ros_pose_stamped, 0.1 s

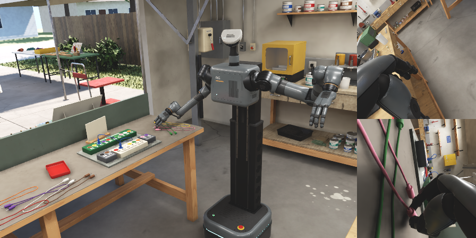R 190 -619 19, 48 -52 -71, 86 45 24, 0, tips 14 36 123, 25 58 125, 6 44 72, -13 40 63. L 332 636 358, 0 0 -100, -100 0 0, 96, tips 17 13 122, 29 -106 123, 6 -107 125, -18 -107 121. Base. Camera 1762 1092 879, -69 -65 -33, -67 74 -6
right_pose: {position: {x: 0.1896, y: -0.6192, z: 0.0192}, orientation: {x: 0.515, y: 0.769, z: -0.089, w: 0.369}}
right_gripper: {position: 0.0000}
right_thumb: {thumb_x: 0.0140, thumb_y: 0.0356, thumb_z: 0.1226}
right_index: {index_x: 0.0245, index_y: 0.0582, index_z: 0.1248}
right_middle: {middle_x: 0.0056, middle_y: 0.0439, middle_z: 0.0716}
right_ring: {ring_x: -0.0132, ring_y: 0.0399, ring_z: 0.0629}
left_pose: {position: {x: 0.3323, y: 0.6361, z: 0.3583}, orientation: {x: 0.707, y: -0.707, z: 0.000, w: 0.001}}
left_gripper: {position: 0.0960}
left_thumb: {thumb_x: 0.0168, thumb_y: 0.0126, thumb_z: 0.1220}
left_index: {index_x: 0.0291, index_y: -0.1060, index_z: 0.1235}
left_middle: {middle_x: 0.0056, middle_y: -0.1069, middle_z: 0.1246}
left_ring: {ring_x: -0.0180, ring_y: -0.1070, ring_z: 0.1210}
base: {forward: 0.0000, left: 0.0000, turn_left: 0.000}

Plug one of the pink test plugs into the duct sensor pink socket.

right_pose: {position: {x: 0.1949, y: -0.6317, z: 0.0636}, orientation: {x: 0.561, y: 0.723, z: -0.050, w: 0.401}}
right_thumb: {thumb_x: 0.0188, thumb_y: 0.0483, thumb_z: 0.1185}
right_index: {index_x: 0.0230, index_y: 0.0420, index_z: 0.1183}
right_middle: {middle_x: 0.0056, middle_y: 0.0439, middle_z: 0.0694}
right_ring: {ring_x: -0.0131, ring_y: 0.0399, ring_z: 0.0606}
left_pose: {position: {x: 0.3322, y: 0.6352, z: 0.3594}, orientation: {x: 0.707, y: -0.707, z: 0.000, w: 0.000}}
